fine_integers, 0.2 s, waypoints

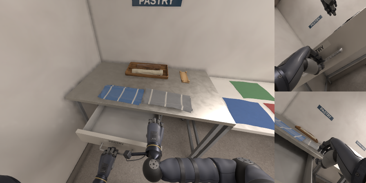R 465 5 929, 69 1 -72, 72 2 69, 24, tips 15 27 124, 21 66 125, 4 67 125, -13 67 121, -28 68 110. L 357 193 756, 77 -1 -64, -64 2 -77, 4, tips 15 -37 124, 21 -55 126, 4 -55 126, -13 -56 122, -28 -52 109. Base. Head 11 40. Camera 136 17 1450, 75 15 -64, 20 -98 0
46470,503,92939,17510,17987,7189,2449,1488,2698,12450,2126,6613,12524,383,6681,12483,-1262,6691,12144,-2778,6821,10956,35684,19349,75617,-16770,17268,-7912,368,1544,-3655,12386,2082,-5513,12558,429,-5534,12564,-1319,-5642,12195,-2769,-5152,10912,0,0,0,1997,6988

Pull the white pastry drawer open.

46369,607,92946,17499,17977,7199,2488,1490,2646,12446,2120,6564,12513,385,6688,12480,-1266,6697,12142,-2772,6839,10958,34664,19347,75817,-16836,17267,-7954,0,1830,-6292,11172,1980,-3957,11890,470,-4794,12187,-1245,-5134,11977,-2690,-4996,10858,18,0,8,1981,6996
